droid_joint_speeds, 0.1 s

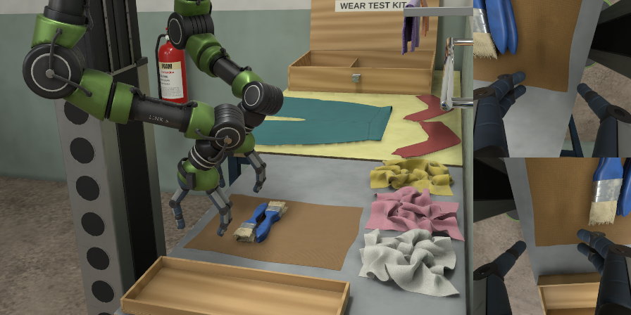R joints -27 -27 98 18 -107 27, 168 -141 847, 0 0 -100, 100 0 0, 78, tips 0 -49 146, 12 45 147, -12 47 147. L joints -37 -23 96 23 -106 36, 173 101 847, 0 0 -100, -100 1 0, 78, tips 0 48 146, 12 -48 147, -12 -48 147. Torso joints 824. Base. Camera 628 -1185 1405, -32 89 -34, 95 32 -5

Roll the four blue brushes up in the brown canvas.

[-0.01, 0.00, -0.03, 0.01, 0.03, 0.00, 0.55, 0.000, 0.034, 0.000, 0.000, -0.037, -0.001, 0.000, -0.037, 0.000, -0.01, 0.01, -0.04, 0.00, 0.03, 0.00, 0.55, 0.000, -0.037, 0.000, 0.000, 0.038, 0.000, 0.000, 0.034, 0.000, 0.000, 0.000, 0.000, 0.00]
